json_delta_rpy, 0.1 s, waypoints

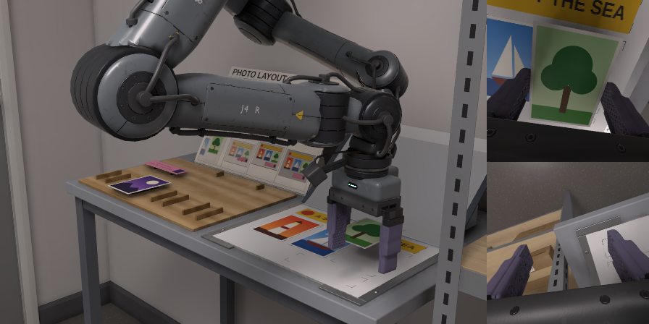R 175 -260 103, 0 0 -100, 0 100 0, 94. L 337 -114 57, 0 0 -100, 15 -99 0, 89. Base. Camera -454 -856 478, 55 79 -27, 82 -57 0

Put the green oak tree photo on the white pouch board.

{"right": {"position": {"x": 0.3, "y": -0.6, "z": -0.4}}, "left": {"position": {"x": -3.4, "y": -17.1, "z": -15.0}, "rotation": {"roll": 0.1, "pitch": -0.1, "yaw": -0.1}, "grip": 0.92}, "base": {"forward": -0.2, "left": 0.4, "turn_left": 0.0}}
